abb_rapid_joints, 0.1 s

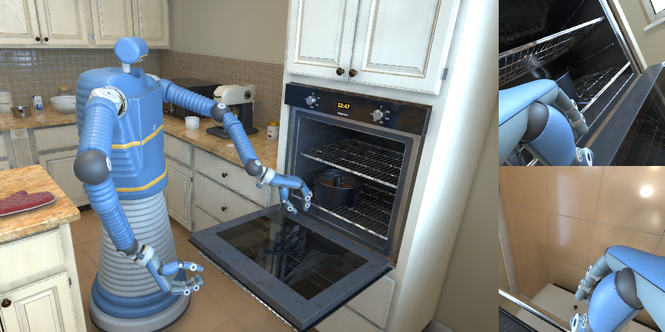R joints 63 69 35 104 -60 50 132, 467 -525 673, 95 32 -5, 2 -21 -98, 30, tips 27 47 198, 37 103 199, 8 103 199, -22 103 194. L joints 78 -7 60 52 26 56 -69, 903 -107 805, 39 0 -92, -91 -13 -39, 30, tips 27 -46 198, 37 -103 200, 7 -102 199, -22 -105 194. Torso joints 323. Camera 721 -1713 1625, -5 93 -35, 100 7 4
T_ROB_R: MoveAbsJ [63.2,69.5,35.0,104.0,-59.9,50.1,132.1], vmax, fine, tool0;
T_ROB_R: g_MoveTo 30.4;
T_ROB_R: Set_thumb [26.8,46.7,197.7];
T_ROB_R: Set_index [37.3,103.0,199.5];
T_ROB_R: Set_middle [7.5,103.0,199.5];
T_ROB_R: Set_ring [-21.8,103.5,193.7];
T_ROB_L: MoveAbsJ [77.9,-7.3,60.4,52.1,25.8,56.4,-69.1], vmax, fine, tool0;
T_ROB_L: g_MoveTo 30.3;
T_ROB_L: Set_thumb [26.6,-46.5,197.7];
T_ROB_L: Set_index [37.1,-102.9,199.6];
T_ROB_L: Set_middle [7.2,-102.4,199.3];
T_ROB_L: Set_ring [-22.0,-104.6,194.0];
Set_torso [322.7];

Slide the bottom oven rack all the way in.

T_ROB_R: MoveAbsJ [59.9,63.0,36.6,99.2,-54.9,49.7,136.3], vmax, fine, tool0;
T_ROB_R: g_MoveTo 30.8;
T_ROB_R: Set_thumb [26.8,47.1,197.6];
T_ROB_R: Set_index [36.8,103.3,199.5];
T_ROB_R: Set_middle [7.5,103.5,199.5];
T_ROB_R: Set_ring [-21.7,103.2,193.4];
T_ROB_L: MoveAbsJ [77.9,-6.4,60.0,50.1,25.7,53.8,-69.3], vmax, fine, tool0;
T_ROB_L: g_MoveTo 30.6;
T_ROB_L: Set_thumb [27.1,-45.9,198.3];
T_ROB_L: Set_index [37.8,-102.8,199.3];
T_ROB_L: Set_middle [7.2,-102.1,199.3];
T_ROB_L: Set_ring [-22.0,-105.3,193.9];
